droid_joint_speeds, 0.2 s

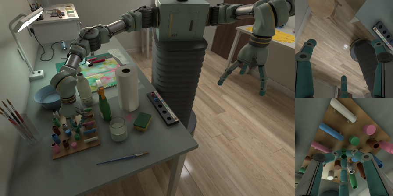R joints 83 54 -102 47 -107 81 -143, 565 -571 43, 9 -5 -99, 39 -92 8, 12, tips 0 -14 146, 13 7 146, -12 7 146. L joints 110 21 -103 70 -107 112 -79, 586 131 287, 0 0 -100, 0 -100 0, 142, tips 0 82 147, 71 -41 147, -71 -41 147. Torso joints 326. Base. Camera 1094 -262 648, -76 4 -64, 6 100 0

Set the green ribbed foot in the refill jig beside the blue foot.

[0.00, 0.00, 0.00, 0.00, 0.00, 0.00, 0.00, 1.00, 0.000, 0.000, 0.000, 0.002, 0.005, 0.004, -0.005, 0.000, 0.004, 0.00, 0.00, 0.00, 0.00, 0.00, 0.00, 0.00, 0.00, 0.000, 0.000, 0.000, 0.000, 0.000, 0.000, 0.000, 0.000, 0.000, 0.000, 0.000, 0.000, 0.00]
